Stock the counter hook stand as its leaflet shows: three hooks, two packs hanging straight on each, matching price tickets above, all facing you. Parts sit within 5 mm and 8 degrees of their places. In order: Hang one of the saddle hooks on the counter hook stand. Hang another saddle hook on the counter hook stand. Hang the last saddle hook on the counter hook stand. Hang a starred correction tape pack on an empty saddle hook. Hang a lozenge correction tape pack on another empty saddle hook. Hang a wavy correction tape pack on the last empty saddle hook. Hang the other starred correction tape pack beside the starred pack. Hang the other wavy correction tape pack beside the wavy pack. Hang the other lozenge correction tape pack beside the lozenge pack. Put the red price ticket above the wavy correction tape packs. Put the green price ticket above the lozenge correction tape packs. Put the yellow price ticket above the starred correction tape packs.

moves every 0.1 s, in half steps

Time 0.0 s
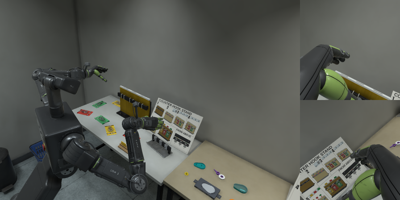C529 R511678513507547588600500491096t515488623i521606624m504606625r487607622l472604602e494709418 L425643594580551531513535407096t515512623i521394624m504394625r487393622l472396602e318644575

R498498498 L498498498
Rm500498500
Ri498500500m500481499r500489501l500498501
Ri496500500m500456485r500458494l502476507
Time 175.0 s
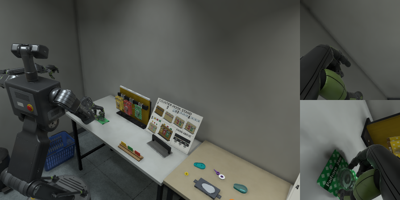C529 R398766641531590471568501573029t515515625i515575626m506543574r490540566l479539559e395715564 L298680670513587548477550416038t515490624i515417626m506456574r490459566l479461559e214663603

Rt501513498i501489498
Rm500500497r500500497
Rt501515498i501487498m500500497r500500497l501501497
Rm500500497
Rm500500497r500500497
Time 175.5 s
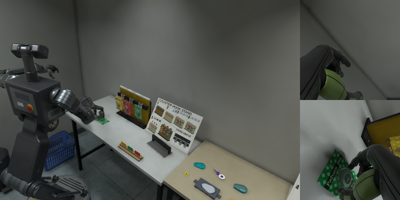C529 R398766641531590471568501573027t515517624i515575625m506543569r490540561l479540555e395715564 L298680670513587548477550416038t515490624i515417626m506456574r490459566l479461559e214663603

Rm500500497r500501497l500500498
hold
Rm500500497r500501497l500500498
hold
R500498500m500500497r500501498l500501498
hold
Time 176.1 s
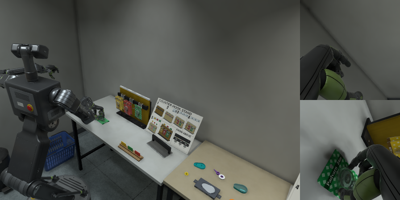C529 R398766641531590471568501573027t515517624i515575625m506544564r490541557l478541552e394715565 L298680670513587548477550416038t515490624i515417626m506456574r490459566l479461559e214663603

hold
Rt500513498m500501499r499502499l500501499
hold
R501486496
R503466496504504501500
R515450494512512500500
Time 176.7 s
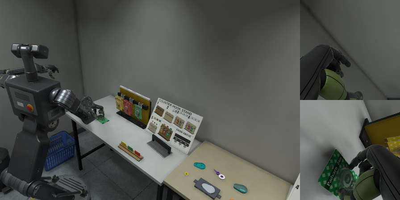C529 R398763641530591471569500573028t515517624i515575625m506544563r490543556l478542550e395715564 L298680670513587548477550416038t515490624i515417626m506456574r490459566l479461559e214663603

R532446486522522499500
R548450476531530498500
R559456468536534499500
R566460463540536499500e539518453
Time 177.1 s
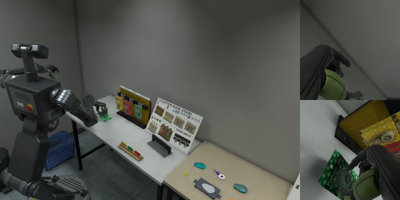C529 R407752637527595487582485555028t515517624i515575625m506544563r490543556l478542550e401718558 L298680670513587548477550416038t515490624i515417626m506456574r490459566l479461559e214663603

R567466455542536500500e538518447
R566468448542536500500
R564468444540536499500
R562468442540536499500
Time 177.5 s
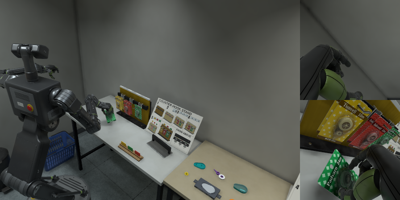C529 R422745628526596511593472523028t515517624i515575625m506544563r490543556l478542550e409722544 L298680670513587548477550416038t515490624i515417626m506456574r490459566l479461559e214663602

R561468440540534499500
R561468436542534500500e521510436
R563468436542534500500
R564468434542534500500
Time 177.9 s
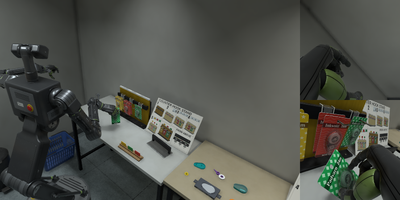C529 R436738615531589534595471489028t515517624i515575625m506544563r490543556l478542550e413725529 L298680670513587548477550416038t515490624i515417626m506456574r490459566l479461559e214663602

R562468434542534502500
R565468436542534502500e506502442
R567470440542534502500e505498450
R566472448542534502500e499500460
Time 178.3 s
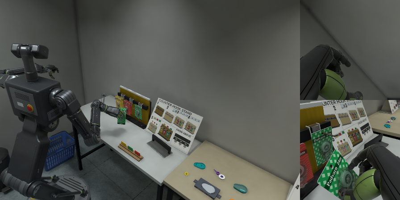C529 R451731602541575552588482456028t515517624i515575625m506544563r490543556l478542550e414725516 L298680670513587548477550416038t515490624i515417626m506456574r490459566l479461559e214663602

R566474461540532501500e495502475
R560480476536526503500e495502493
R545488496528520502500e497502510
R527494506518514500500
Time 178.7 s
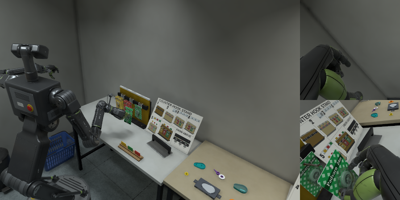C529 R464727598551561561577498437028t515517624i515575625m506544563r490543556l478542550e413726514 L298680670513587548477550416038t515490624i515417626m506456574r490459566l479461559e214663602

R512496504
hold
hold
hold
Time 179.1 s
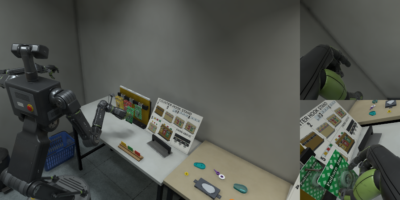C529 R465726599553558561576500435028t515517624i515575625m506544563r490543556l478542550e413726515 L298680670513587548477550416038t515490624i515417626m506456574r490459566l479461559e214663603

hold
R509500505502498502500
R516502514502496502500
R514504512502498500500
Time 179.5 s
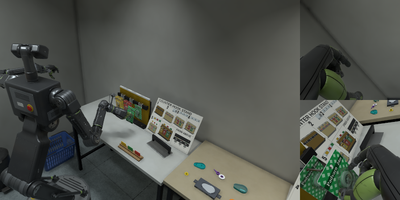C529 R467727600552559562577501436028t515517624i515575625m506544563r490543556l478542550e414726516 L298680670513587548477550416038t515490624i515417626m506456574r490459566l479461559e214663603

R509502507
R505502505
R504502503
R504502503
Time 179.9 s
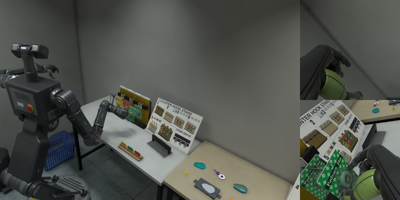C529 R468728602552558563577501436028t515517624i515575625m506544563r490543556l478542550e414726517 L298680670513587548477550416038t515490624i515417626m506456574r490459566l479461559e214663602

R505502505
R507504505
R505504505
R504502501
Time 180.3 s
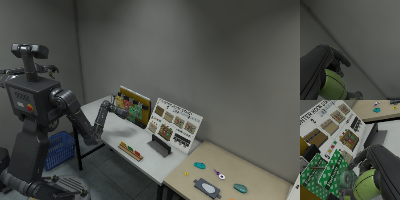C529 R469729604552558563577501436028t515517624i515575625m506544563r490543556l478542550e414726518 L298680670513587548477550416038t515490624i515417626m506456574r490459566l479461559e214663602

R502500498
hold
hold
R493494489
